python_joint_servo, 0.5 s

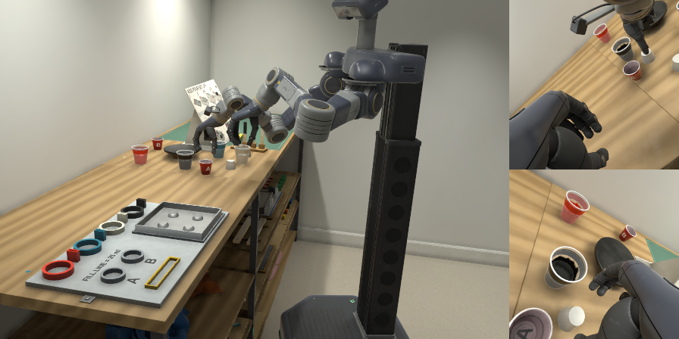R joints 13 51 -49 86 2 -108 68, 569 -143 76, 0 0 -100, 78 -63 0, 61, tips 15 9 124, 24 85 126, 7 85 125, -10 40 66, -21 39 60. L joints 49 87 -77 122 65 -79 51, 432 107 171, 1 0 -100, -93 37 -1, 22, tips 15 -29 124, 21 -65 125, 4 -65 125, -13 -66 122, -28 -67 109. Torso joints 573. Base. Camera 476 1629 538, -5 -96 -29, -100 4 4
right.servo_j([0.235, 0.885, -0.861, 1.503, 0.039, -1.886, 1.195])
right.gripper.move(0.061)
right.move_thumb(0.015, 0.009, 0.124)
right.move_index(0.024, 0.085, 0.126)
right.move_middle(0.007, 0.085, 0.125)
right.move_ring(-0.010, 0.040, 0.066)
right.move_little(-0.021, 0.039, 0.060)
left.servo_j([0.852, 1.521, -1.337, 2.131, 1.140, -1.386, 0.896])
left.gripper.move(0.022)
left.move_thumb(0.015, -0.029, 0.124)
left.move_index(0.021, -0.065, 0.125)
left.move_middle(0.004, -0.065, 0.125)
left.move_ring(-0.013, -0.066, 0.122)
left.move_little(-0.028, -0.067, 0.109)
torso.move(0.573)
base.move(0.000, 0.000, 0.000)

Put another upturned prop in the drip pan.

right.servo_j([0.260, 0.836, -0.908, 1.482, 0.025, -1.819, 1.227])
right.gripper.move(0.050)
right.move_thumb(0.015, 0.015, 0.124)
right.move_index(0.024, 0.078, 0.126)
right.move_middle(0.007, 0.078, 0.125)
right.move_ring(-0.010, 0.040, 0.065)
right.move_little(-0.021, 0.040, 0.060)
left.servo_j([0.851, 1.523, -1.334, 2.130, 1.144, -1.387, 0.896])
left.move_thumb(0.015, -0.028, 0.124)
left.move_index(0.021, -0.066, 0.125)
left.move_little(-0.028, -0.068, 0.109)
torso.move(0.572)
